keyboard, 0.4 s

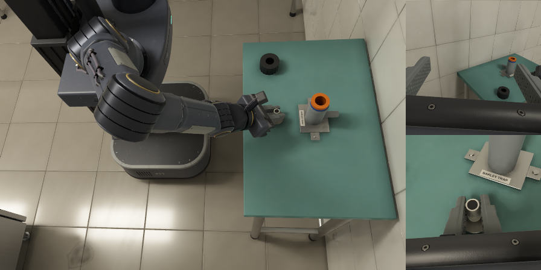R 118 869 437, 73 59 35, 43 0 -90, 17. L -51 540 945, 79 7 -61, -61 3 -79, 110. Base. Camera 1721, -10 91 40, 99 11 0

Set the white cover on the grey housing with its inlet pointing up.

R> d1 r13 s1 x4
